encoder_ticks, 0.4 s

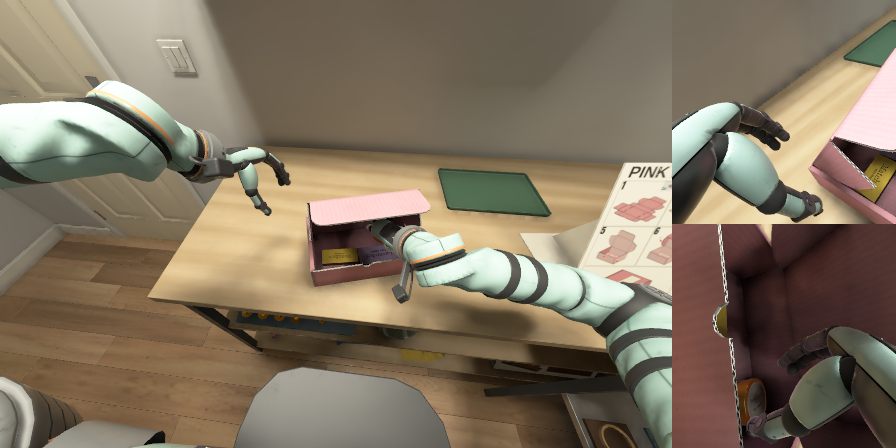R joints 54 45 -57 132 45 -93 59, 451 -62 82, 46 -16 -87, 62 76 19, 55, tips 13 5 105, 17 73 106, 4 73 106. L joints 86 88 -60 139 95 -67 96, 415 151 236, -1 -33 -94, -99 16 -4, 60, tips 13 -3 104, 18 -75 106, 3 -76 106. Torso joints 239. Base. Head 6 44. Camera 141 10 508, 62 8 -78, 11 -99 -1
2663,2562,1396,3554,2558,985,2719,55,13,5,105,17,73,106,4,73,106,3028,3055,1363,3625,3133,1284,3136,60,13,-3,104,18,-75,106,3,-76,106,239,0,0,2048,2121,2545

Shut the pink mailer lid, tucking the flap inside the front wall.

2672,2757,1432,3606,2654,1315,2473,56,13,5,105,17,74,106,4,73,106,3173,2948,1318,3573,3296,1071,3249,60,13,-3,104,17,-75,106,3,-76,106,239,0,0,2048,2121,2545
